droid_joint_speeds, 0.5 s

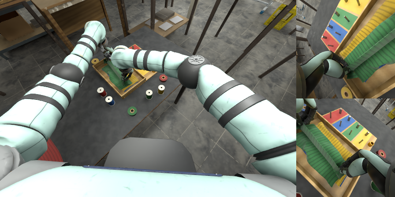R joints 91 -1 -84 48 96 -81 140, 519 168 70, -22 45 -86, 70 -54 -46, 0, tips 13 34 104, 19 40 105, 3 38 105. L joints 69 24 -14 32 56 -92 -12, 663 303 69, -23 46 -86, -70 54 47, 0, tips 14 -41 102, 17 -49 105, 3 -40 105. Torso joints 220. Base. Camera 143 5 582, 44 3 -90, 5 -100 -1

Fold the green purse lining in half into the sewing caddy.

[0.27, 0.15, -0.14, 0.22, -0.06, -0.36, 0.27, 1.00, 0.000, 0.000, 0.000, 0.000, 0.000, 0.000, 0.000, 0.000, 0.000, 0.01, 0.02, 0.18, 0.25, 0.14, 0.19, -0.02, 1.00, 0.000, 0.000, 0.000, 0.000, 0.000, 0.000, 0.000, 0.000, 0.000, 0.000, 0.000, 0.000, 0.000]
